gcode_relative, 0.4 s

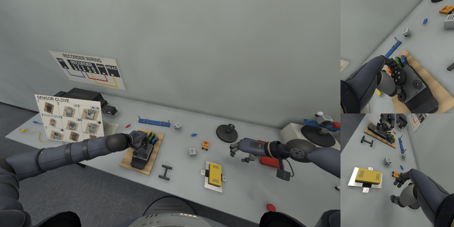R 340 -329 143, 0 0 -100, 64 77 -1, 30, tips 15 24 125, 24 70 125, 7 70 125, -10 40 66, -21 39 60. L 430 158 86, 0 1 -100, -91 41 1, 50, tips 15 -14 124, 23 -79 125, 6 -79 125, -10 -40 62, -21 -39 56. Base. Head 0 48. Camera 129 0 688, 67 0 -74, 0 -100 0

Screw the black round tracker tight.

T1 G91 G1 X0.0 Y0.0 Z0.0 A0.0 B0.0 C0.0 S30.4
T2 G91 G1 X-0.1 Y-0.2 Z-0.4 A-0.2 B0.3 C-33.7 S35.0
T2 M100 (ring) 0.1 0.1 -2.5
T2 M100 (little) -0.8 -1.5 -2.2
